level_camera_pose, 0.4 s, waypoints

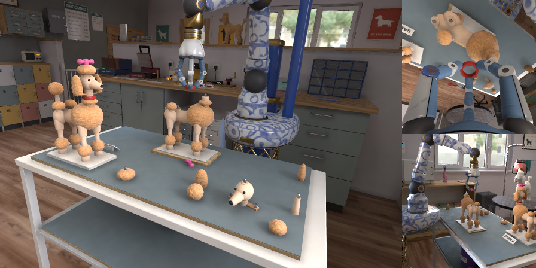R -33 95 855, -1 100 -1, 89 0 -46, 31, tips 0 -23 146, 21 12 146, -21 12 146. Base. Camera 385, 2 31 95, 100 -5 0
R492524464499600499589500454031t500500500i500500500m500500500 B500500500

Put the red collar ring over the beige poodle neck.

R506523465500600499589500454017t500511496i486493494m514494494
